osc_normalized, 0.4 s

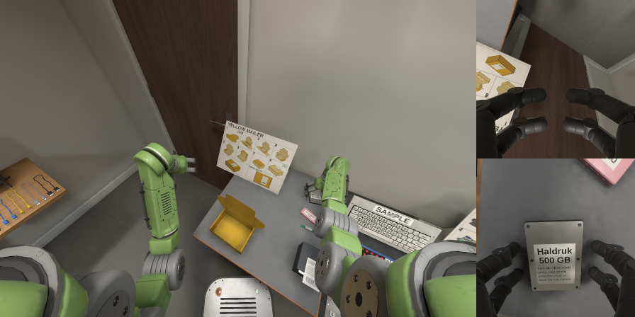R 540 -438 20, -1 1 -100, 21 98 1, 84, tips 19 -50 147, 18 50 147, -18 50 147, -18 -50 146. L 529 227 289, 57 4 -82, -7 100 1, 19, tips 19 18 130, 18 -18 130, -18 -17 130, -18 17 130. Base. Camera 113 -2 813, 66 -1 -75, -1 -100 0

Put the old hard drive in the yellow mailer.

[0.000, -0.002, -0.030, 0.000, 0.000, 0.000, -0.31, 0.000, 0.010, 0.000, 0.000, 0.000, 0.000, 0.000, -0.008, 0.000, 0.000, 0.013, 0.000, -0.002, 0.001, 0.001, 0.000, 0.000, 0.000, 0.70, 0.000, 0.000, 0.000, 0.000, 0.000, 0.000, 0.000, 0.000, 0.000, 0.000, 0.000, 0.000, 0.000, 0.000, 0.000]
